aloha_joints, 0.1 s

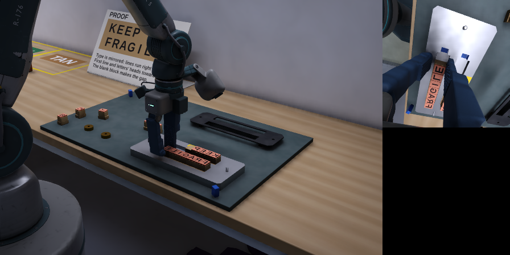R joints 8 17 128 0 36 79, 430 -58 45, -1 1 -100, 100 4 -1, 28. Torso joints 125. Base. Camera -260 -699 523, 70 58 -41, 64 -77 1
[0.148, 0.294, 2.232, 0.007, 0.624, 1.381, 0.32, 0.125, 0.000, 0.000, 0.000]

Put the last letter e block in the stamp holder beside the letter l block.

[0.139, 0.267, 2.212, 0.007, 0.671, 1.381, 0.32, 0.125, 0.000, 0.000, 0.000]
